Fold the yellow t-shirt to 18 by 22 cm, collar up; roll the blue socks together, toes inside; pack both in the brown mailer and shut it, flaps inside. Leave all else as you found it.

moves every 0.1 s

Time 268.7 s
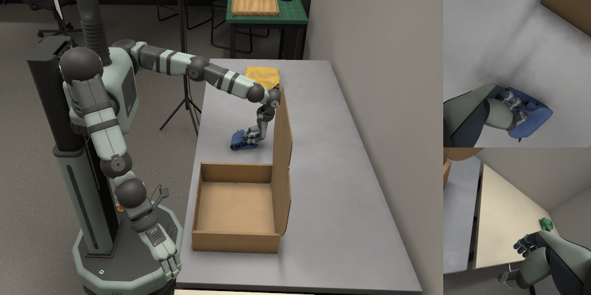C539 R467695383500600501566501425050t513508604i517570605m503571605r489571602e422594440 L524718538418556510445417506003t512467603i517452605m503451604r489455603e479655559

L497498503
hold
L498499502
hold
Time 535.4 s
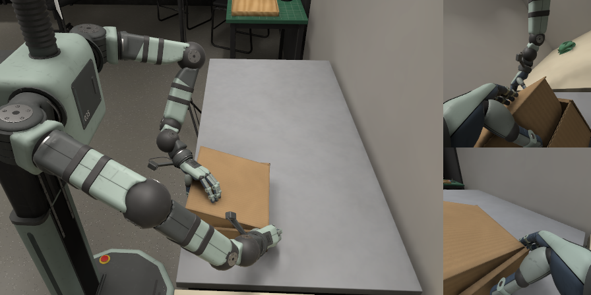C539 R526711418478576561594500533081t513489603i517582606m503589605r489590602e464627370 L486698439520585451423544545079t512507604i518416605m503415605r489415602e476627523

Ri501493501
L499499500
L497498501
L495497501
L494497501
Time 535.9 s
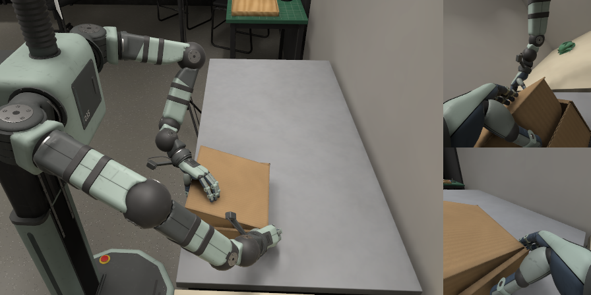C539 R526711418478576561594500533081t513489603i517581606m503589605r489590602e464627370 L485697440520585451423544545079t511507604i518416605m503415605r489415602e476627523

R497500501i501493502 L494497501t499495501
L494498501
Ri501494501 L493498501t500495501
L493498501
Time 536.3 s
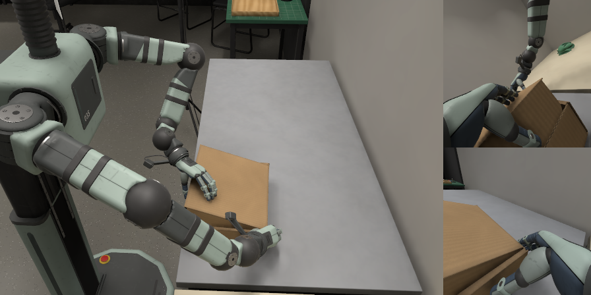C539 R526711418478576561594500534081t513489603i518579607m503589605r489590602e464627370 L483696440520585451423545545078t511505604i518416605m503415605r489415602e476628523

Ri501497500 L493498502e498504504
Ri500499500 L493498503
L493499503t501498501
Ri499500500 L493500502500500501500t501501501
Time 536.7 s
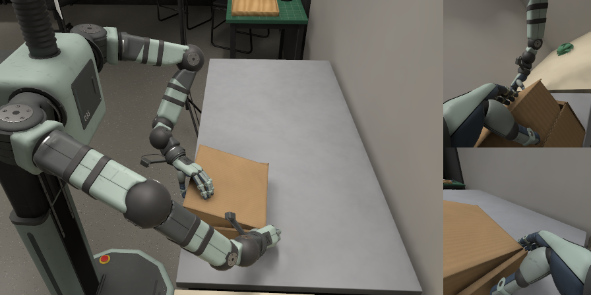C539 R526711418478576561594500534081t513489603i518578607m503589605r489590602e464627370 L481696441520585451423545545074t511502605i518416605m503415605r489415602e475630524

Ri499501500 L494501502500501502500t501503500
Ri500503500 L495503502t501503500
Ri500509498 L494504502501500502500
Ri500509498 L494505502501500502500
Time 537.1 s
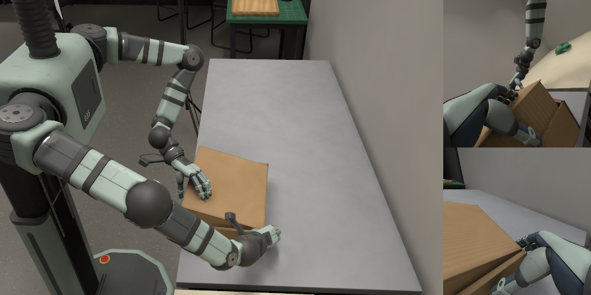C539 R526711418478576561594500534081t513489603i518581606m503589605r489590602e464628370 L479697441518585451422543546078t513506605i518415605m503414605r489414602e475630525

Ri500508498 L495505502500501502500r500502500
L495505502500501502500m500503500
L496505501501500502500r501502500
L496505501501500503500m500504500
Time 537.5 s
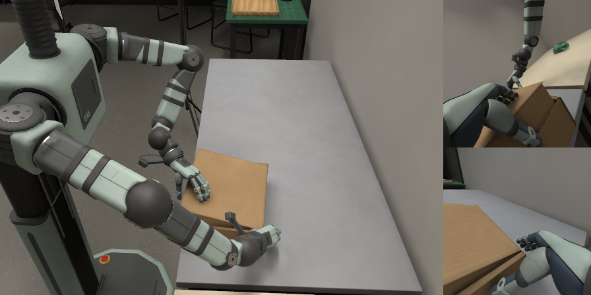C539 R526711418478576561594500534081t513489603i518589604m503589605r489590602e464628370 L478699442515586452421540547078t513506605i518415605m503414605r490414602e475630525

L496505501501501503500r500502501
L497505501501501503500r500502501
L497505501501500504500m500504500
L497505501501500504500
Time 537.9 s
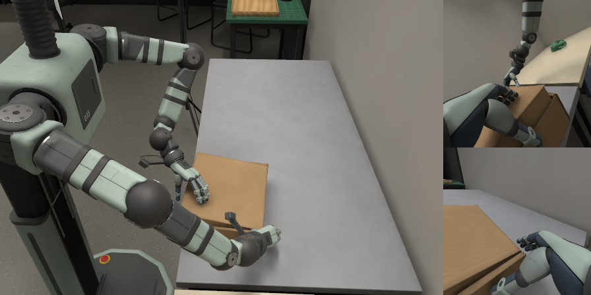C539 R526711418478576561594500534081t513489603i518589604m503589605r489590602e464628370 L477702442510588453419535548078t513506605i518415605m504415605r490414602e475628524

L497505501501500503500r500502500
L497505500501500502500m500503501
L498505500501500502500r500502500
L498506500
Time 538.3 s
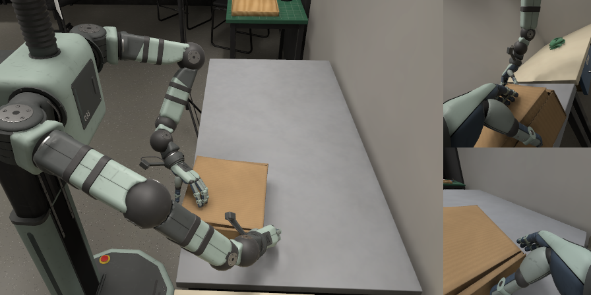C539 R526711418478576561594500534081t513489603i518589604m503589605r489590602e464628370 L476704442507588454418532548077t513506605i518415605m504416605r490415602e475628524

L498506501m500501501
L498506501
L498505500
L498505500m499501500
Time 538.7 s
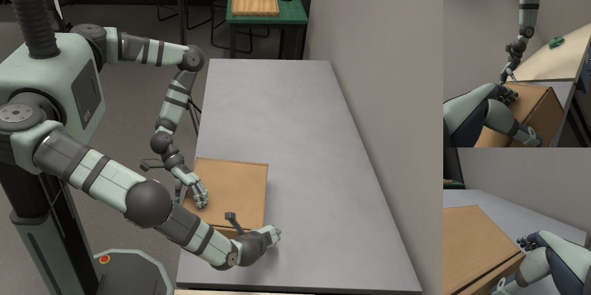C539 R526711418478576561594500534081t513489603i518589604m503589605r489590602e464628370 L476706442507588454418532548077t513506605i518415605m504416606r490416602e475629523

L498506500
L498506500
L499504501m500501500
hold
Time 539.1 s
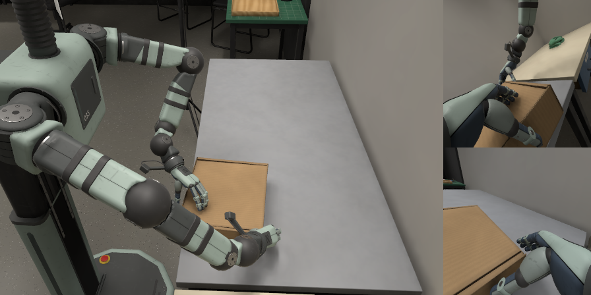C539 R525711418478576561594500534081t513489603i518589604m503589605r489590602e464628370 L476708442508588454418532548077t513506605i518415605m503416605r490415602e475631523

Lm500501500r499501501
L499502500
Lm499500500
R499497499 L499501500
R499492494 L499499500
R500487489 L499496501
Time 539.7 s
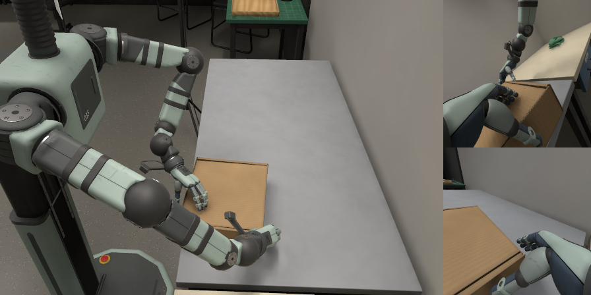C539 R525710417478576561594500534081t513489603i518589604m503589605r489590602e464626369 L476708442508588454419532548078t513506605i518415605m503415605r490414602e475631523

R499484487 L499495501
R498483487 L500495500m501500500
R498482487499501499500 L500495500r500499500
R497482486498501499500 L500496500
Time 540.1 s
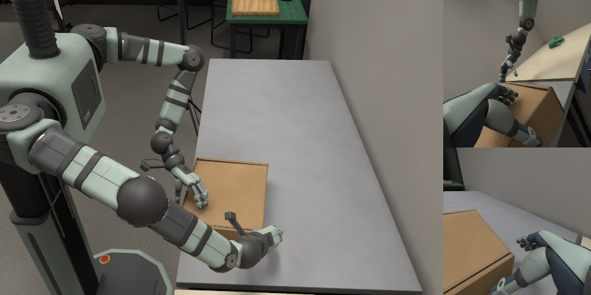C539 R525704412478576561594500534081t513489603i518589604m503589605r489590602e463620364 L476706442507589454418531548078t513506605i518415605m503416605r489416603e475629523

R494482485498502498500 L501497500
R491481484497503497500 L503497500
R489480484496503497500 L504498500
R486480484496502497500 L504498500
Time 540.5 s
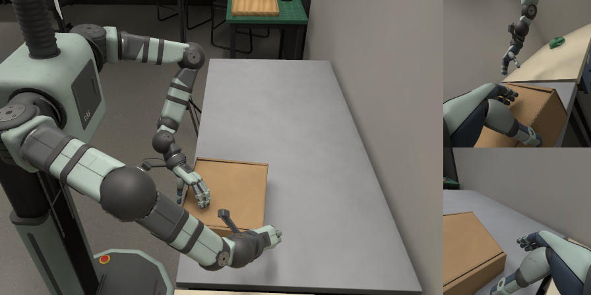C539 R522695404484580558595498530081t513489603i518589604m503589605r489590602e460608358 L478705442507589454418531548078t513506605i518415605m504416605r489415603e476627523

R483481484496503497500e484478481 L504499500
R481481484496503496500e481477481 L504499500
R479480483497503496500e482476485 L504499499
R479480483496503497500e481477486 L504500498
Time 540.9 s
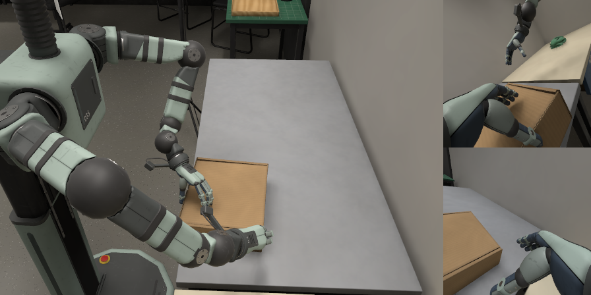C539 R515687397491584554596494526081t513489603i518589604m503589605r489590602e452597350 L480705441507589454418531548078t513506605i518415605m504416605r489415603e476626523

R480480483496503497500e479479486 L504500497
R481480483496503497500 L504499497t499499500
R482481482495504497500 L504499497
R483481482494505497500 L504500497
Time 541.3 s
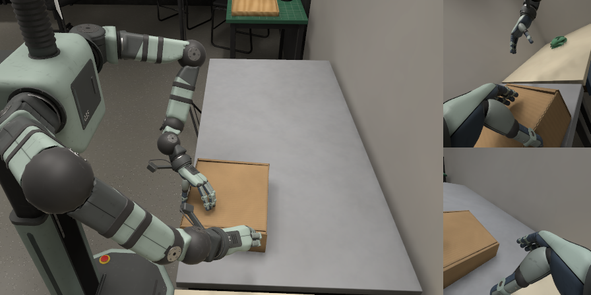C539 R508680390497587550597491522081t513489603i518589604m503589605r489590602e441588344 L482705440507589454418531548079t513507604i518415605m504416605r489415603e476625522

R483481483494505497500 L503500498
R483482484495505498500 L503499498
R483482483495505498500 L503500498t499498500
R484483483494505498500 L504500498
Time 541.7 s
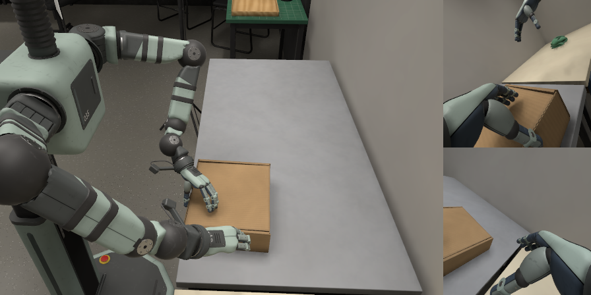C539 R500672380505591541598488514081t513489603i518589604m503589605r489590602e430579341 L484705438507589454418531548079t513507604i518415605m504416605r489415603e477624521

R484484485495505498500 L504499498t499497501
R485484486495505498500 L503499498
R485485486495504498500 L503499498
R486486486495504498500e486483506 L503500498
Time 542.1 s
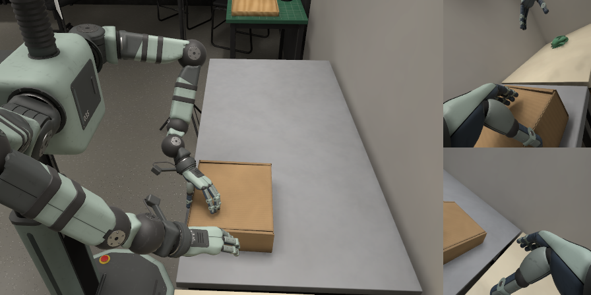C539 R494665373511593534599486508081t513489603i518589604m503589605r489590602e420572341 L486705437507589454418531548078t512506604i518415605m504416605r489415603e477624520

R487487487496504498500e492480511 L503500498
R488488488496504498500e497479515 L502500499t500498500
R489489490496504498500e499481515 L502499499
R491491492497503499500e500485512 L502499499
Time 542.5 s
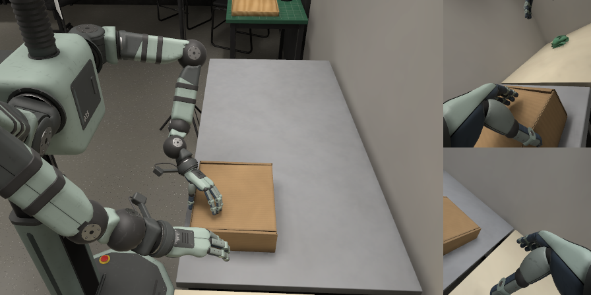C539 R489661368515595528599483503081t513489603i518589604m503589605r489590602e417564346 L487705436507589454418531548077t512505605i518415605m504416605r489415603e477624519

R494494496e501493507
hold
hold
Lt500500501
hold
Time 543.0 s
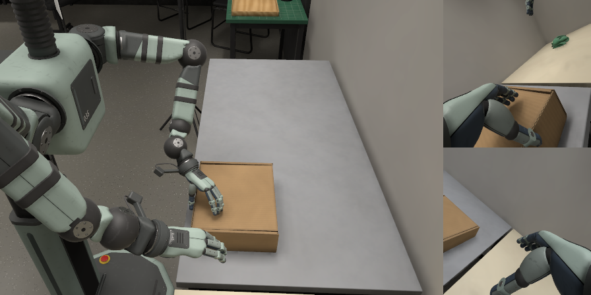C539 R488659366516595526599483502081t513489603i518589604m503589605r489590602e416561348 L487705435507589454418531548077t512505605i518415605m504416605r489415603e477623519

hold
R500500502 L499500502t500500501
L500500502
hold
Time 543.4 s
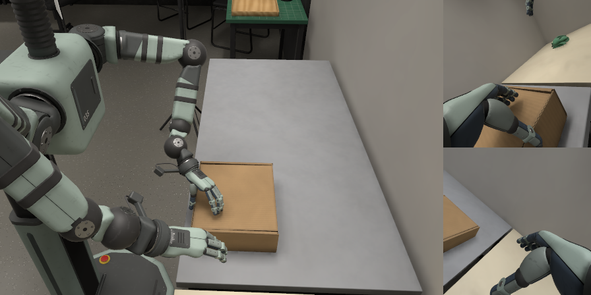C539 R488660366516595526599483502081t513489603i518589604m503589605r489590602e417562348 L488705436507589454418531548078t513506604i518415605m504416605r489415603e477623519

Lt500499500
hold
hold
L496494501t499501500i500498500m500497500r501498499
L494488501t499504499i500495499m500495500r501495499
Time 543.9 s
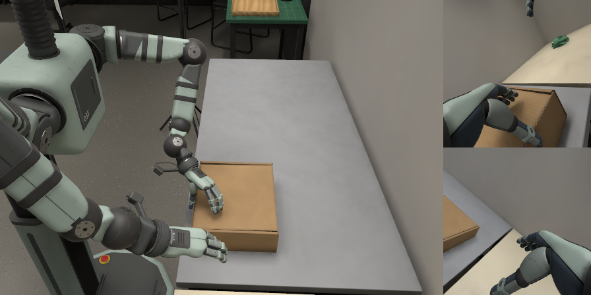C539 R488660366516595526599483502081t513489603i518589604m503589605r489590602e417562348 L487703436507589454418531548080t513506604i518414605m504414605r489414602e477623519

L492483501i500496499
L492481502r500497500
L494478504501499500500e500483508
L497475507502496501500e500479510
